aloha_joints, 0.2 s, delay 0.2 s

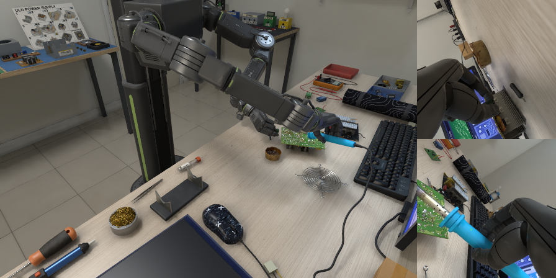R joints 90 26 -124 53 12 31 66, 704 -117 118, 39 26 -88, 30 87 39, 16, tips 13 23 104, 18 51 106, 3 51 106, -11 50 103, -23 47 92. L joints 69 15 -114 98 -14 -66 31, 537 -44 39, 87 28 -41, -29 96 5, 0, tips 13 -30 105, 13 -49 105, 5 -37 57, -8 -35 51, -18 -33 46. Torso joints 670. Base. Camera 689 -849 553, -39 72 -57, 88 48 -1
[1.210, 0.255, -1.995, 1.713, -0.237, -1.145, 0.541, 0.00, 0.013, -0.030, 0.105, 0.013, -0.049, 0.105, 0.005, -0.037, 0.057, -0.008, -0.035, 0.051, -0.018, -0.033, 0.046, 1.566, 0.454, -2.167, 0.917, 0.214, 0.537, 1.153, 0.19, 0.013, 0.023, 0.104, 0.018, 0.051, 0.106, 0.003, 0.051, 0.106, -0.011, 0.050, 0.103, -0.023, 0.047, 0.092, 0.670, 0.000, 0.000, 0.000]

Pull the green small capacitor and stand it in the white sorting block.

[1.274, 0.359, -1.929, 1.866, -0.021, -1.100, 0.535, 0.00, 0.014, -0.035, 0.103, 0.014, -0.045, 0.104, 0.005, -0.037, 0.058, -0.008, -0.034, 0.051, -0.017, -0.033, 0.046, 1.571, 0.455, -2.169, 0.920, 0.212, 0.537, 1.157, 0.01, 0.012, 0.037, 0.100, 0.017, 0.042, 0.103, 0.004, 0.048, 0.104, -0.011, 0.049, 0.102, -0.023, 0.048, 0.092, 0.669, 0.000, 0.000, 0.000]
